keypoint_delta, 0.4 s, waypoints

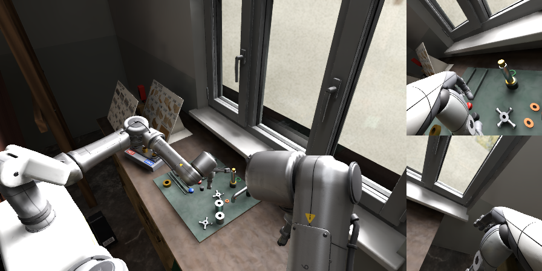R 194 467 307, 0 100 1, 96 0 27, 104, tips 9 -10 133, 25 112 135, 7 113 135, -11 113 131. L -12 808 790, -1 100 0, -1 0 -100, 30, tips 14 -19 122, 17 -83 123, 7 -47 80, -11 -44 71. Base. Camera 1690, -3 57 82, 100 5 0

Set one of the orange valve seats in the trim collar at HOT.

R500500499501499501501499501 L553532456507499495495500504t500501500i500501500m500500500 B500500500
